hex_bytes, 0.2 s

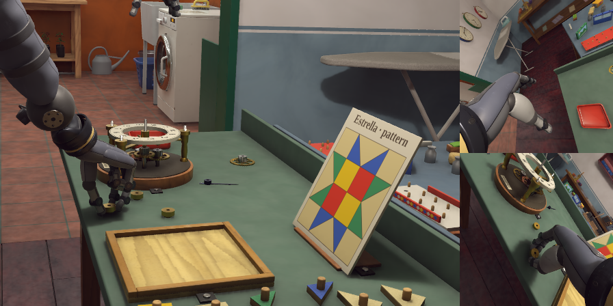R -190 414 1066, 8 100 -1, 65 -5 76, 15, tips 15 31 124, 25 61 126, 6 61 125, -10 43 56, -22 42 51. L -176 120 1622, 0 100 0, -83 0 -56, 96, tips 15 12 123, 21 -106 124, 4 -106 125, -13 -107 122, -28 -104 102. Base. Camera 1230, 1 28 96, 100 -5 0

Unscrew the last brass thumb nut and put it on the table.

80280080D800800800FB57E776B82C819863820801844818800800800800800800800800800800800800000800800800800800800800800800800800800800800800800800800
